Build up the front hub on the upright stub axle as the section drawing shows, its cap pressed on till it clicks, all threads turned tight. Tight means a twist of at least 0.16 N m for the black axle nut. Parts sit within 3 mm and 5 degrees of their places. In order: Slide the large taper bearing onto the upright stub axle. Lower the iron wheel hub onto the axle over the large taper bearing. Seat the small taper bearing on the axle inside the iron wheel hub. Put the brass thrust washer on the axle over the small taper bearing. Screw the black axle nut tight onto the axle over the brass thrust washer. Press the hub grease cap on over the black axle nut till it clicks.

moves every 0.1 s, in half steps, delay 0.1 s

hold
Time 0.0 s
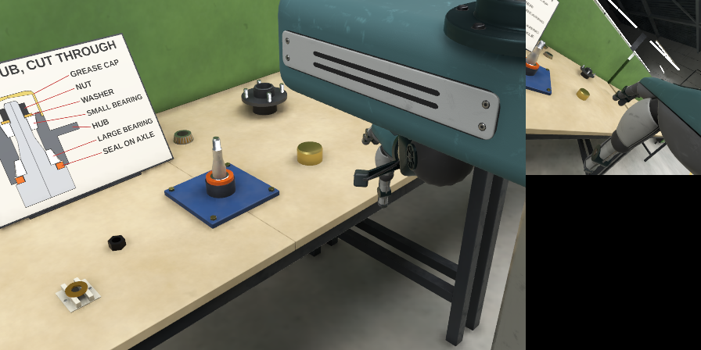C530 R541610441493588547497453588096t515488623i524605624m506606625e544514453

hold
Ri501500500
Ri502500500m501500500
Rm502500500
Rm502500500
hold
Ri501500500
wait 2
B503500496
B511500486
B522499471
B533499456
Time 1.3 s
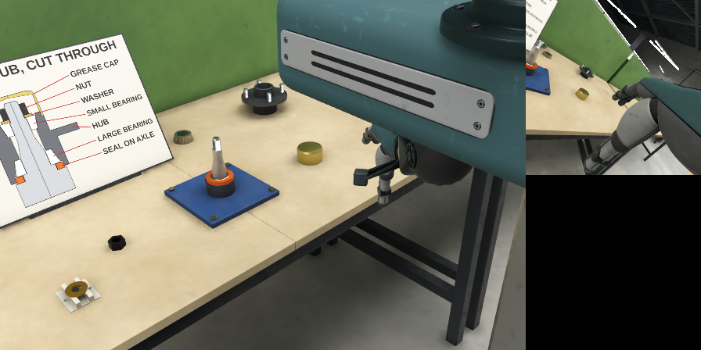C530 R541610442493588547498452588096t515488623i524605624m506606625e544514454

B542498444
R502500502 B550497434
B555496426
B559496424
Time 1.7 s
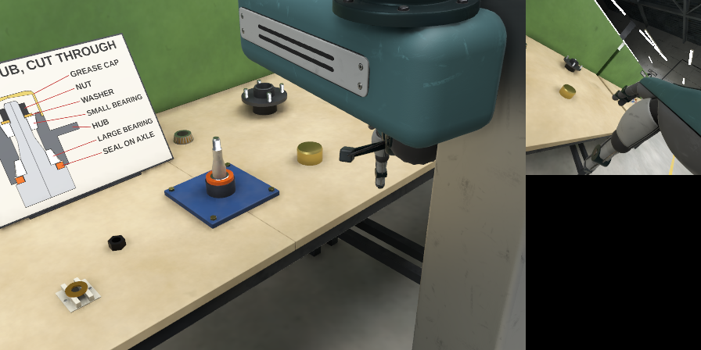C530 R546610460502588548514453587096t515488623i524605624m506606625e553514474

B559496424
B557496426
B553496429
R502500498 B547497438
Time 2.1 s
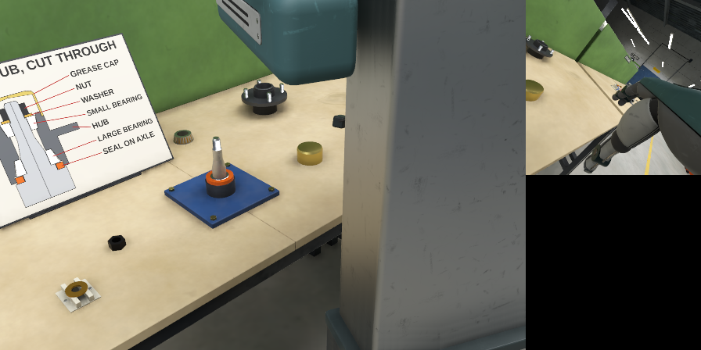C530 R557610481513588546533453582096t515488623i524605624m506606625e566514493

B539498450
R500500498 B529499463
B519499476
hold
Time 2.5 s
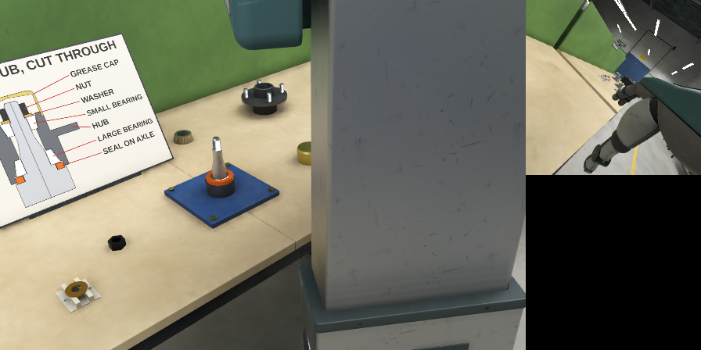C530 R565611493518588544543453577096t515488623i524605624m506606625e574514501

R498498498
hold
hold
hold
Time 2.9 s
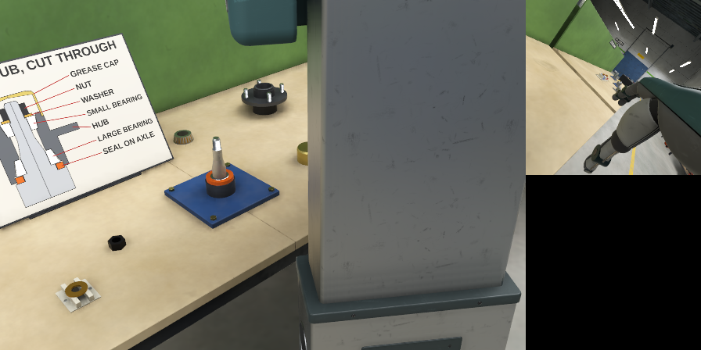C530 R566610494519588544544453576096t515488623i524605624m506606625e575514503

hold
hold
R496500500500498500500t500501500i500499500m500499500
R481504510498490502500t500511501i500485501m500488500
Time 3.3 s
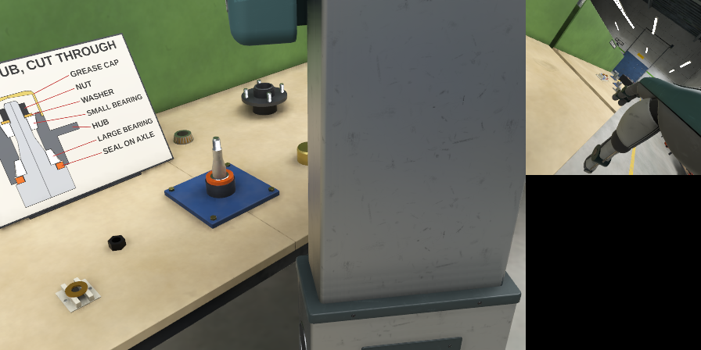C530 R566610494519588544544453576096t515488623i524605624m506606625e575514503

R461508521496482502500t500513501i500485501
R440512533494472501500t500514501i500487500m500488500
R423514541492464503500t500507500i500496500m500489500
R414514546490462503500t500506500i500496500m500495500
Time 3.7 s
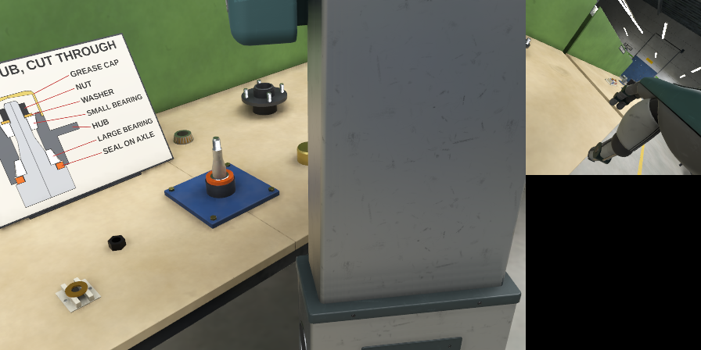C530 R556612499512590543532456584073t515503625i524589625m506593625e561512509

R412516548490462501500t500504500m500495500
R408518547488462501500t500510500i500495500m500497500
R403518549488462501500t500501500i500499500m500499500
R399516552488464501500t500499500m500499500
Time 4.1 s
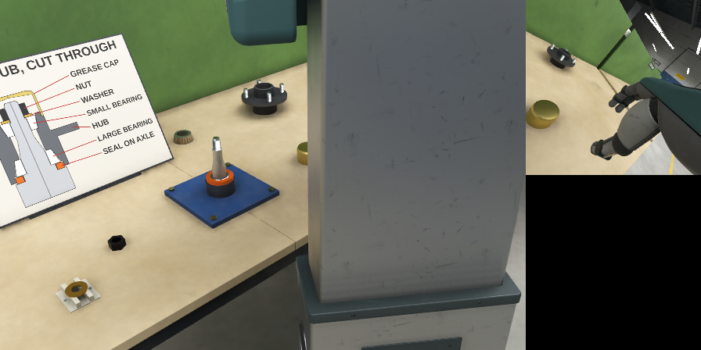C530 R538616508500593537509463593060t515510625i524585625m506586625e539505514

R395516554488464499500t500497500
R395518554488466499500
R395518552488468499500
R395518552488472499500
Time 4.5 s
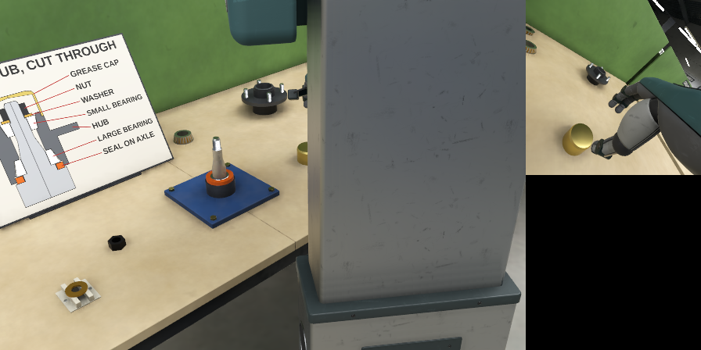C530 R517620519493596528485471595063t515508625i524585625m506586625e520496512

R393518553488474497500
R393518553488476497500
R393518553489478495500
R395518552489480495500
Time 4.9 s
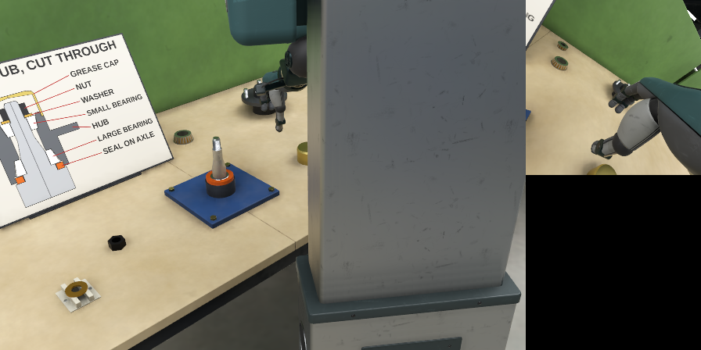C530 R495624530492598519467480592063t515508625i524586625m506586625e506491508

R395518552489480495500
R393518551489482495500
R393518551491484495500
R393518551491484495500
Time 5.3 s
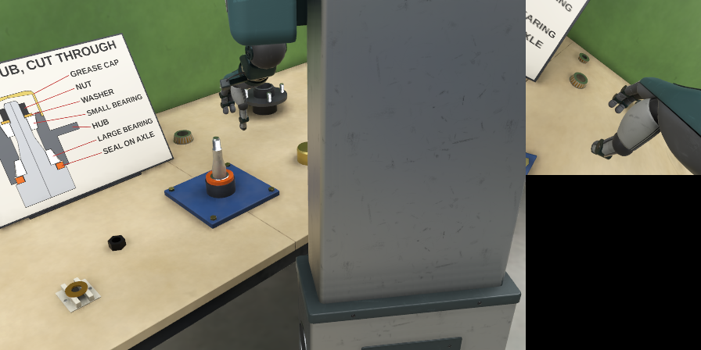C530 R473628540494599510454489588063t515508625i524586625m506586625e496492504

R395518550491486493500
R404516547491488493500
R417514540493490495500
R434512532495492495500
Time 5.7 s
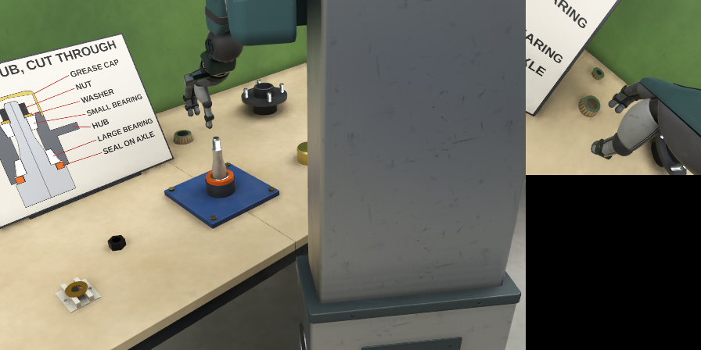C530 R455632549498600503446496584063t515508625i524586625m506586625e491497501

R451510522496494498500
R472504513
hold
hold
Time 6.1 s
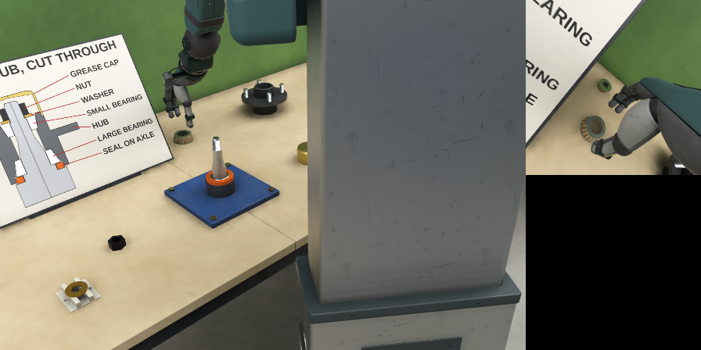C530 R444634554500600500443500582063t515508625i524586625m506586625e488504498

hold
R498518502t500505500i500495500m500495500
R498538502
R498550502i500495500m500495500
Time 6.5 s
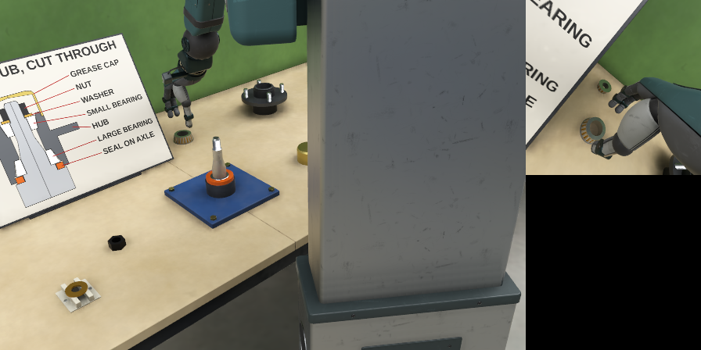C530 R444636554500600500443500582058t515510625i524583625m506583625e488508498

R500548502t500504500i500495500m500495500
R500536500t500504500i500495500m500495500
R500522500t500504500i500495500m500495500
R500510502t500504500i500495500m500495500
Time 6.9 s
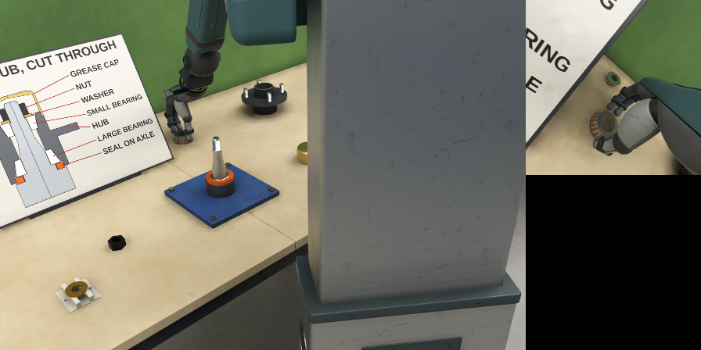C530 R444644554500600500443500582048t515514625i524578625m506578626e489516497

Rt500504500i500495500m500495500
Rt500504500i500495500m501500500
Ri500499499m500498499
Rt500511498i499496499m500495498
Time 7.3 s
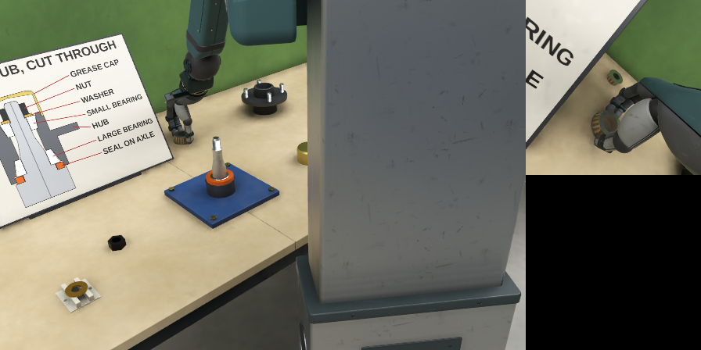C530 R444645555500600500443500582041t515517625i524572626m506574626e490517496

Rt501518496i499493498m500491497
Rm500492498
Rt501517497i499491499m500490498
hold
Ri499490498
Rt502518496i499491498
Rt502519496
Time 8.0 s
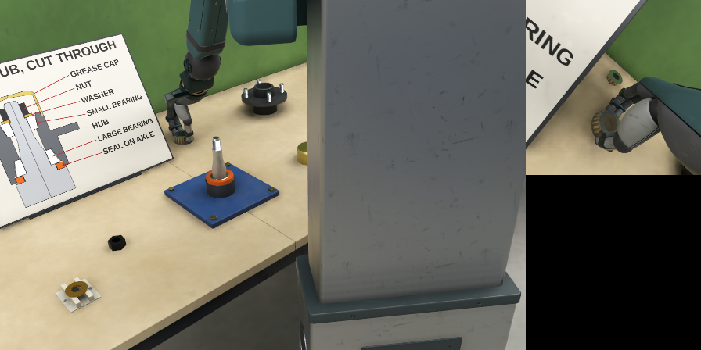C530 R444645555500600500443500582038t515519624i524571625m507572625e490517496

R500496498t502520496
R500490498m499490497
R500482500
R502474496
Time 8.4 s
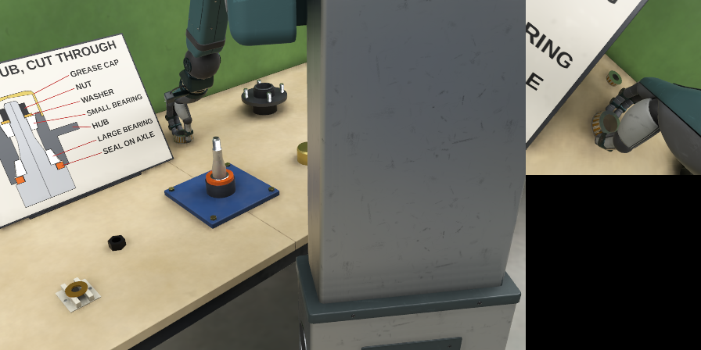C530 R444644554500600500443500582037t515519624i524571625m506572625e489515497

R509464477
R520456452500498500500
R529448429500496500500
R534440416500496500500
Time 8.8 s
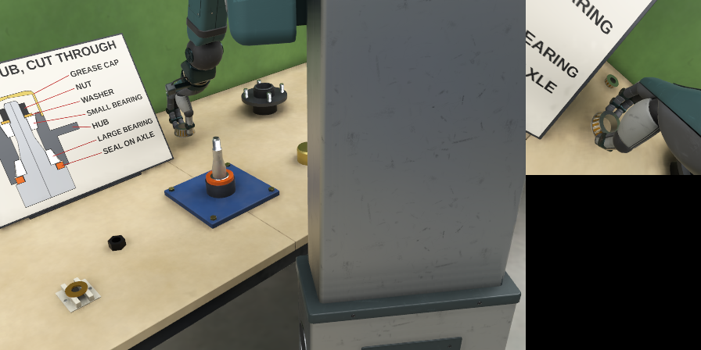C530 R447637548499600501442499581037t515519624i524571625m506572625e488506498

R537436410498496500500
R537434408498494500500
R537434408498494498500
R537436408498494498500
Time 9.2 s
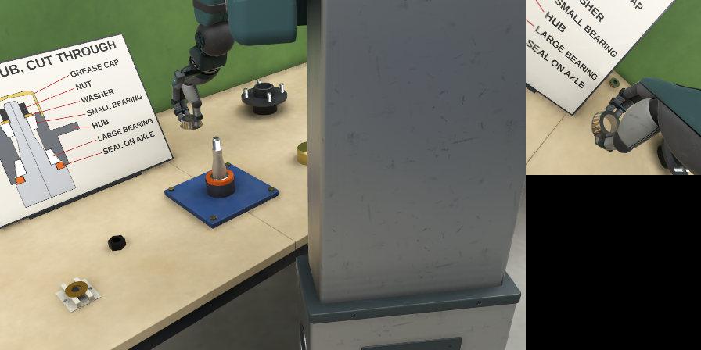C530 R455622528499600501439499579037t515519624i524571625m506572625e485483495

R538438406498494500500
R538440404500492500500
R540446402500492500500
R540456402498490500500
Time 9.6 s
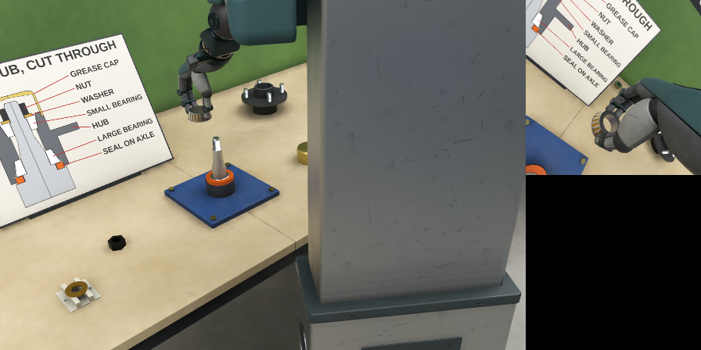C530 R464610508499600501435499576037t515519624i524571625m506572625e484469490

R538472406498490500500
R533490413498490500500
R526510435498492500500
R517520456
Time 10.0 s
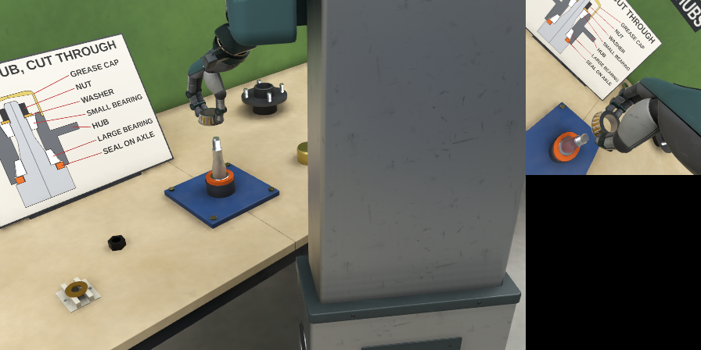C530 R471607491500600500430499572037t516519624i524571625m506572625e480468487

R507514479500496500500
R501506492500498500500
R500500498
hold
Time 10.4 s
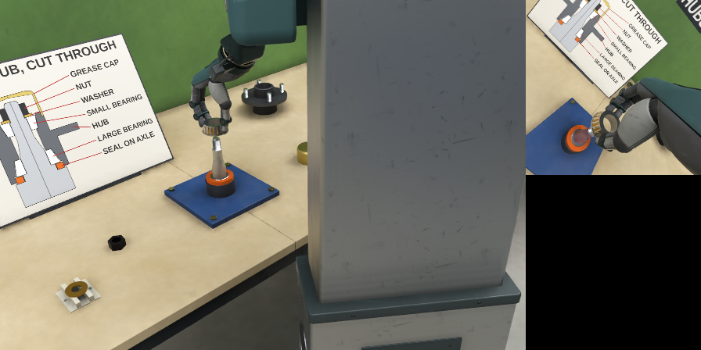C530 R472609488500600500429499571037t516519624i524571625m506572625e479471486

R500500500
R500508500
R500518500
R500534500
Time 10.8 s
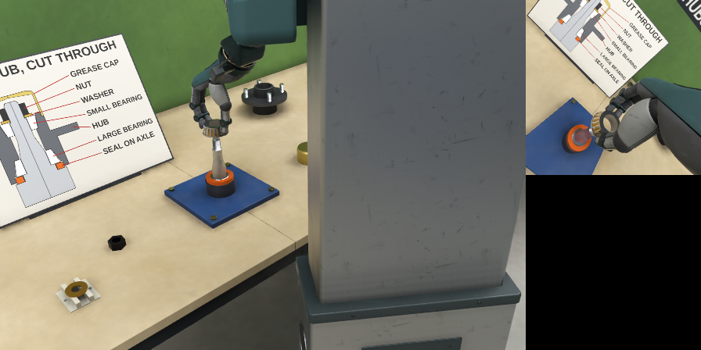C530 R472610488500600500429500571037t516519624i524571625m506572625e479472487

R500546500
R500560498
R500570500
R500570500
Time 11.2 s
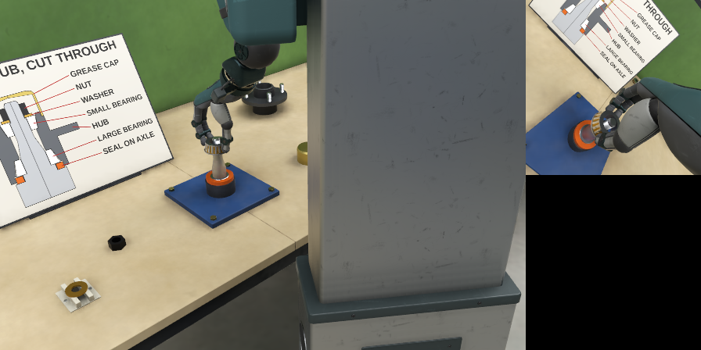C530 R471623488500600500429500571037t516519624i524571625m506572625e477486488

R502562500
R500546500
R500530500
R500514500
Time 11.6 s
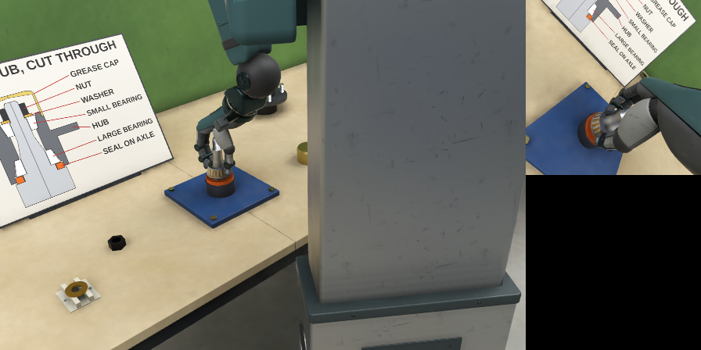C530 R471632488500600500429500571037t516519624i524571625m506572625e476495489

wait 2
R500502500t500510498i499495499m500495498
Rt500499500i500499500m500499500
R500500500t500498500i500502500m500502500
R500498500t500496500i500504500m500504500
R502488500t500491500i500512500m500511500
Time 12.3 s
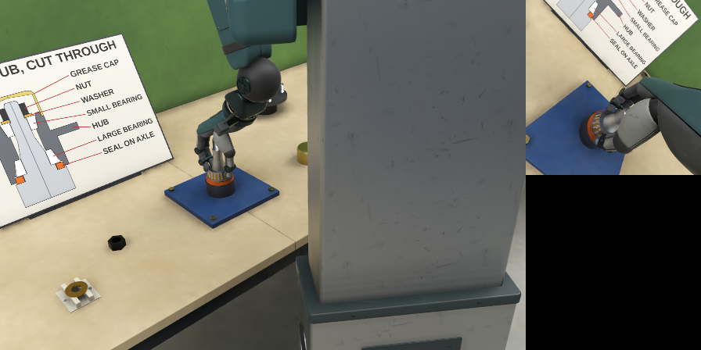C530 R471634488499600500429499571041t515517625i524572625m506573625e476497489

R502472500t500483500i500519500m500518500
R501452506500502500500t500488500i500515500
R502438514498506502500
R509442541498518504500t500499500m501502500
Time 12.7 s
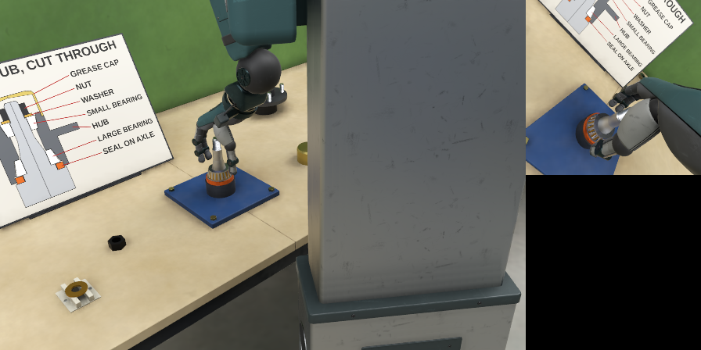C530 R472626489499600500430499571073t515502625i524591626m506591625e477488489

R518456569497528506500
R524476587497534508500t500501500
R523490593497534508500
R524498598497534510500
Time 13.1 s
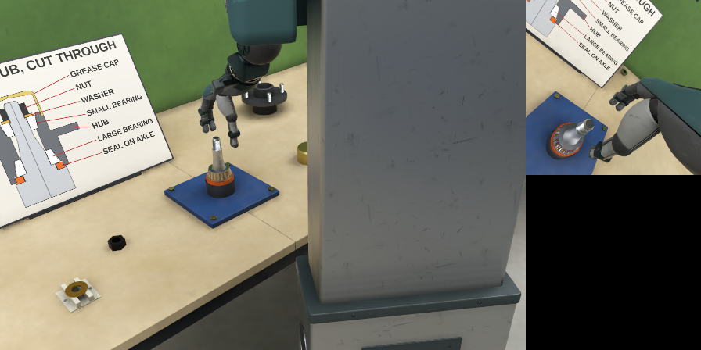C530 R475619503495600498445498584074t515502625i524591625m507592625e487480496

R526502602497536510500
R530504604497534510500
R530506604497532510500
R529506606499532510500
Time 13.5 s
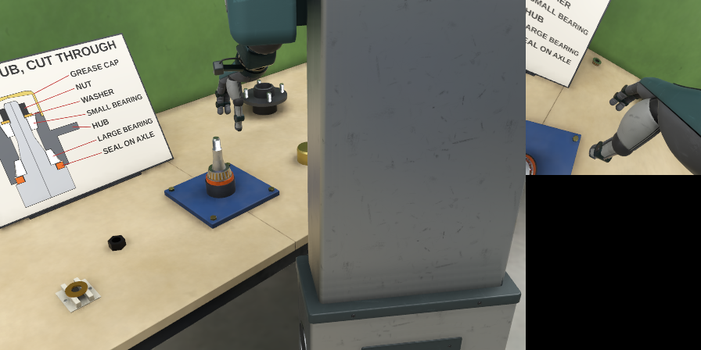C530 R478619521488599498465498593074t515503625i524592625m507591625e495480502

R529506606499530512500
R529504606499530510500
R530504604499528510500
R528504604501526510500
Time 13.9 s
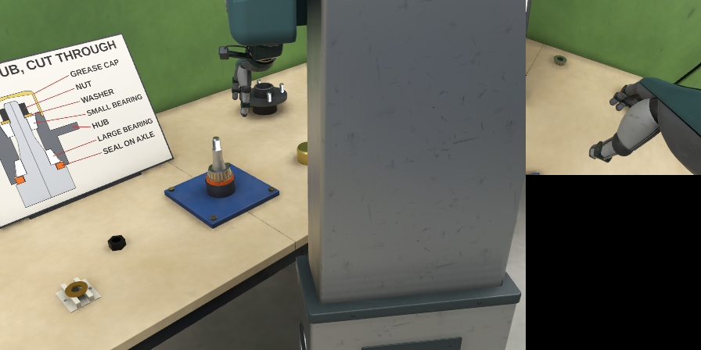C530 R483620543480598499486498599074t515503625i524592625m507591625e505482507

R528504604501526512500
R530506604501526512500
R530506604501524512500
R530506604501522510500
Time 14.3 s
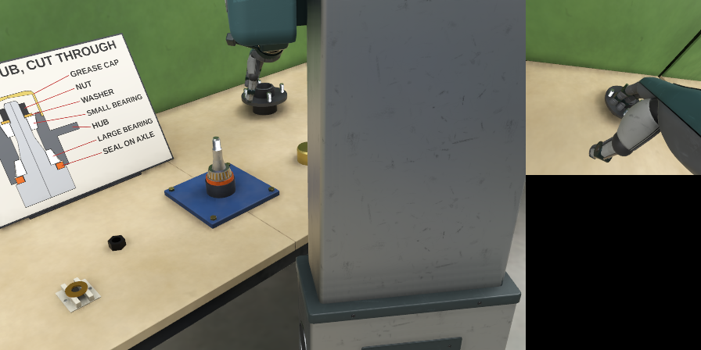C530 R488621564472596503505498600074t515503625i524592625m507591625e512488510

R528504602501522510500
R527504594501520510500
R524504584501518510500
R520504567501514508500
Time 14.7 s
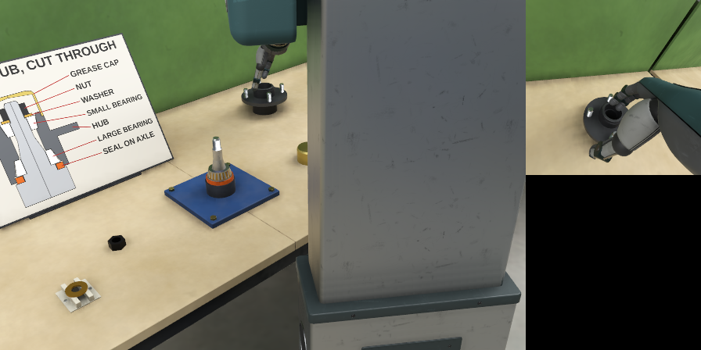C530 R493623587465593508522500598074t515503625i524592625m507591625e519499512

R516502548501510506500
R509500525
hold
R502500500502500500500
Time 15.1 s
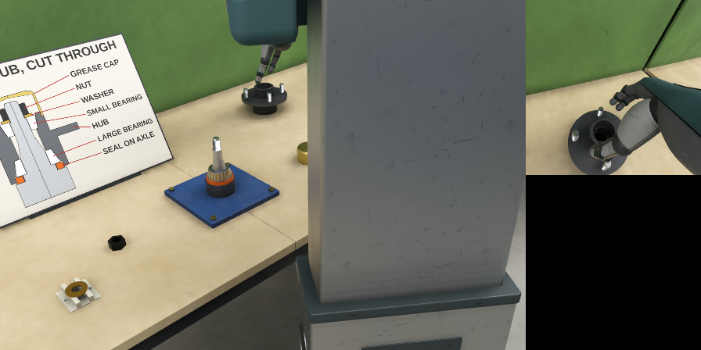C530 R495623596462592510528501596074t515503625i524592625m507591625e520504512

hold
hold
R500516500t500504500i500495500m500495500
R500534498
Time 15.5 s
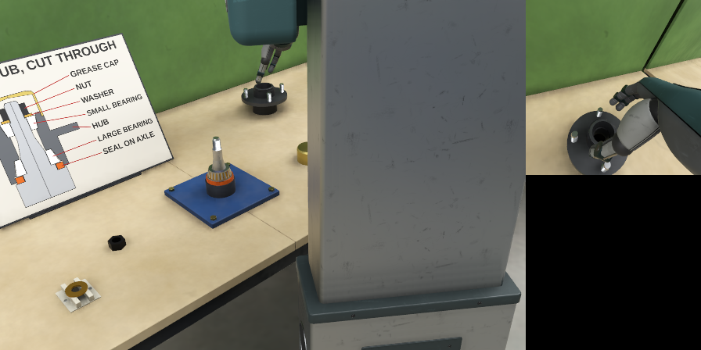C530 R496623596462592511528500596073t515503625i524591625m507591625e520505512

R500546498t500504500i500495500m500495500
R500544498t500504500i500495500m500495500
R502534498t500504500i500495500m500495500
R502522500t500504500i500495500m500495500
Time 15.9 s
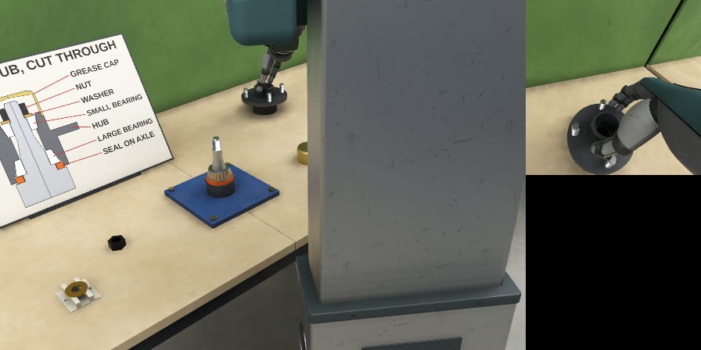C530 R496632595462592511528500596061t515508625i524584625m507584626e521514510

R502510500t500504500i500495500m500495500
Rt500504500i499500500m500499500
Rt500504500i500501500
Rt500499500i500499500m500499500
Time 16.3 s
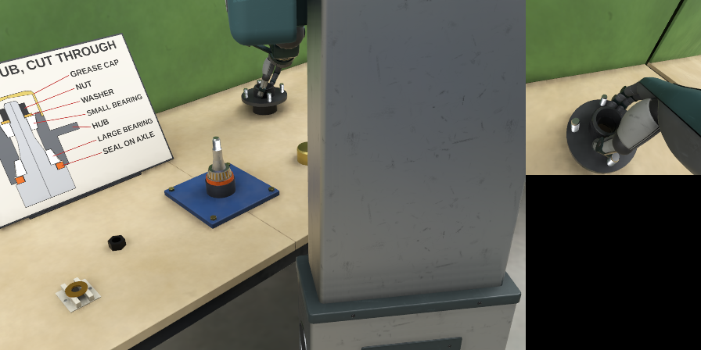C530 R496634596462592511528500596055t516512625i524582625m507582626e521516510

Rt500516498i499489499m499490498
R500500500t502534492i498480497m499481495
Rt504546484i498475495m499476492
hold
Rt504547483i498474494m500475492
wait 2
R500496500
R498492500
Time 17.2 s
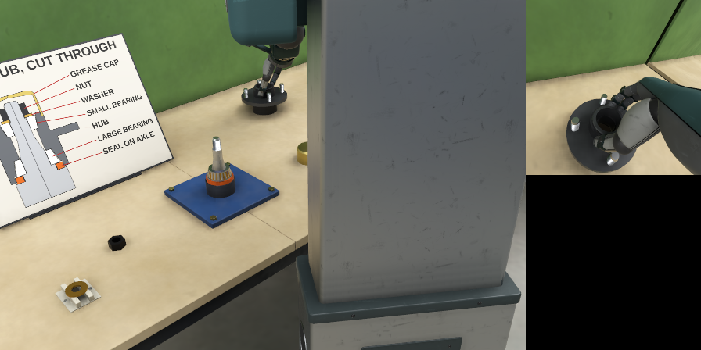C530 R496634596462592511528500596049t516515625i525579625m507579625e521516510

R498490500
R500486500
R500484500
R500480502
